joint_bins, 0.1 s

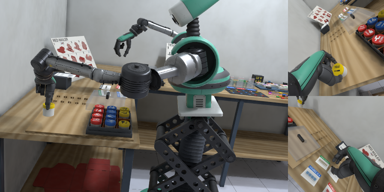R joints 83 101 -57 125 101 -65 2, 417 -341 1044, 1 0 -100, 91 41 1, 16, tips 15 31 124, 24 62 125, 6 62 125, -10 40 66, -22 39 59. L joints 81 52 -67 67 110 -76 -66, 592 284 907, 2 -1 -100, -26 97 -1, 25, tips 15 -18 124, 15 -73 125, 7 -43 67, -10 -40 59, -21 -40 54. Torso joints 221. Camera 169 1317 1298, 5 -96 -28, -99 -9 13

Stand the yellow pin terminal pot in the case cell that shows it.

128 128 128 128 128 128 128 43 128 128 128 128 128 128 128 128 128 128 128 128 128 128 128 126 138 129 148 132 126 128 27 128 128 128 128 128 128 128 128 128 128 128 128 128 128 128 128
